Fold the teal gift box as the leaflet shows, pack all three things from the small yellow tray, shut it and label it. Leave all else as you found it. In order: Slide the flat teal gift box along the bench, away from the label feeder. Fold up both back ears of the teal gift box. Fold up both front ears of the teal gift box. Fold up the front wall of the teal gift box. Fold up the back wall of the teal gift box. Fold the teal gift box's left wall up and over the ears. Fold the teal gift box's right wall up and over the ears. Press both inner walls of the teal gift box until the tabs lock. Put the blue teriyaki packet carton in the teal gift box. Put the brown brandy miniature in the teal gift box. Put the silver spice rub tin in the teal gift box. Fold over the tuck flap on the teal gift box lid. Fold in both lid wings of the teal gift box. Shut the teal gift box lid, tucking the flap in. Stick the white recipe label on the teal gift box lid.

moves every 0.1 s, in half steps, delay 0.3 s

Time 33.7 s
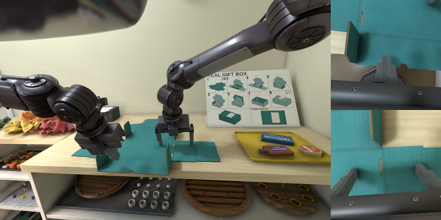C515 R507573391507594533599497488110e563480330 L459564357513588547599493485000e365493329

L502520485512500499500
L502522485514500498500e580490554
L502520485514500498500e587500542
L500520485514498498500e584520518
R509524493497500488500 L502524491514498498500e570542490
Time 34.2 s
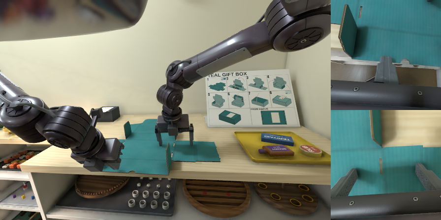C515 R507573391508594533599496487110e562480331 L460570353515579559598493484000e383483353

L503534495514498498500e548554470
L505536505512498499500e521548465
L505524517e483530470
L502512522e464514477
Le475506486
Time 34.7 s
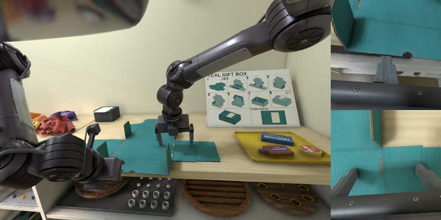C515 R507573391508594533599496488110e562480331 L461577351516572568598493484000e397491353

L499500502
hold
hold
L502490501500498500500
L502480501
L502472501494498500500
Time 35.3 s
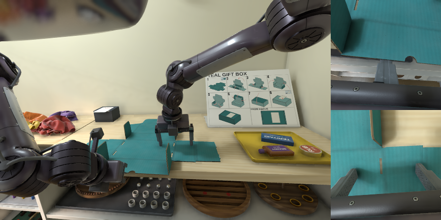C515 R507573391508594533599496488110e562480331 L461579354516571569599493485000e393495347

L502468501486500502500
L502464506482500503500
L502464508480502502500
L503468512480502502500
L503470512480502502500e428516423
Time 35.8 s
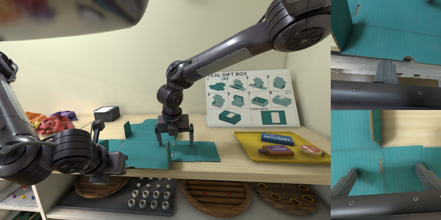C515 R507573391508594533599496488110e562480331 L462573354514576564599494486000e384493346

L499476513484502501500e450518427
L496486509492500500500e475510455
L497496505498500501500
hold
hold
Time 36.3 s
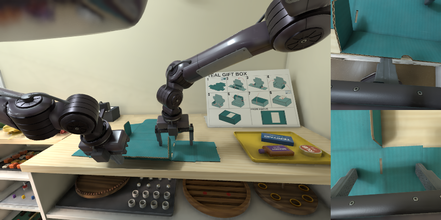C515 R507573391508594533599496487110e562480331 L462566357513586549599493486000e368496329

L507492509494502500500
L511484516488504501500
R510524491 L509484518484504502500
L510482520482502503500
L506484521480502504500
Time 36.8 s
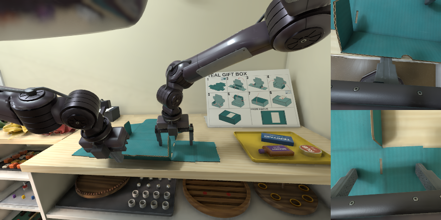C515 R507573391508594533599496487110e562480331 L462565357513587547599493485000e367498325

L504486522480502504500
L503488526476500505500
L505486534476500505500
L507490533480500504500e615518488
R510524491497500488500 L511494530488500501500
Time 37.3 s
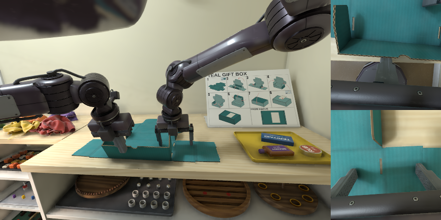C515 R507573391508594533599496487110e562480331 L464560362512594531598493483000e383513296

R510524493507500488500 L507498519
R510524491519498486500 L502500508
R510522491525498485500 L501498504500500500500
R510522491522498483500
R510522491513498486500
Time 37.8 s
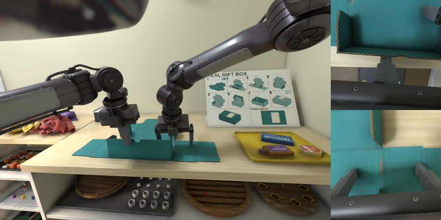C515 R507573391508593536599497487110e563480330 L466558369509598516598493484000e408518291

hold
hold
hold
L487476504
L474456512501502498500
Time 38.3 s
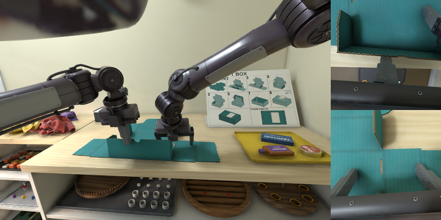C515 R507572391510585552599496487110e567479328 L466558370509598515598494484000e409518291

L471466546
L471486579498502499500
L471496602497502497500
L471502610497500497500
L472504612497500497500
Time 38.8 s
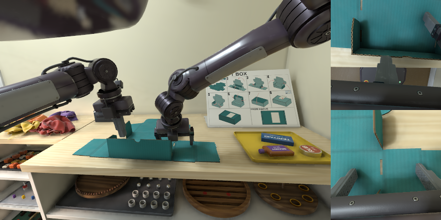C515 R507572391510585552599496487110e567479328 L460551377510598516598492483000e418518293

L472502612499500496500
L472502612499500496500
L473506610
L487516601499500498500
L503528591e488462582
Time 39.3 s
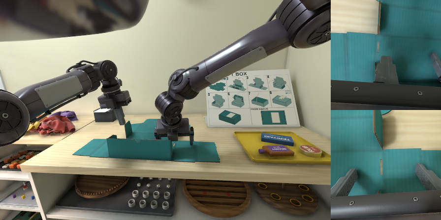C515 R507572391510585552599496487110e567479328 L453552404514598512598488482000e425515313

L515538581e491456577
L521546567
L521552536
L519552507502498499500
L511534495
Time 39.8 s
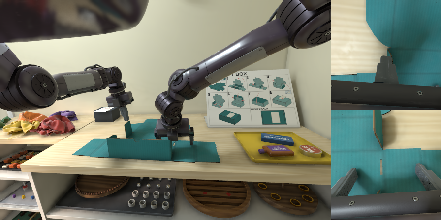C515 R507572391510585552599496487110e567479328 L452558431516598510597486482000e423504338

hold
L499502498
hold
L497500497
L496502487
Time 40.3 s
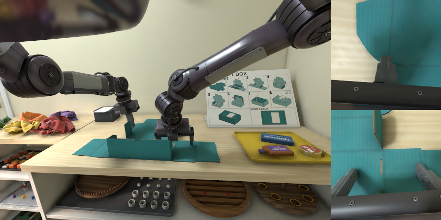C515 R507572391510585552599496487110e567479328 L456568435516598511597486482000e423500344

L495502476
L497496476502498499500
L496486480504498499500
L496478478504500501500
L495472476504500501500
